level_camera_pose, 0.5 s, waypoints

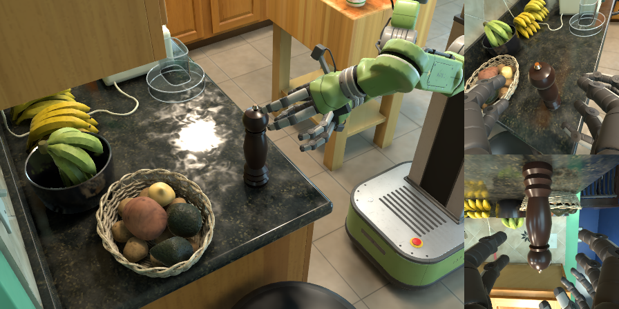R 107 706 855, -88 19 -43, 44 1 -90, 95, tips 18 -54 147, 18 57 147, -18 57 147, -18 -56 147. L 83 609 794, -73 59 34, 56 25 79, 94, tips 18 55 147, 18 -56 147, -18 -56 147, -18 56 147. Camera 844, -3 68 74, 100 4 0
R527677464412519457544501410095t500500500i500500500m500500500r500500500 L521652449427559534556525579094t500500500i500500500m500500500r500500500

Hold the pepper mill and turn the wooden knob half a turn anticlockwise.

R511684458412519457544501410083t500503500i500491500m500491500r500507500 L509661455430564532558523578078t500494500i500515499m500515499r500484499
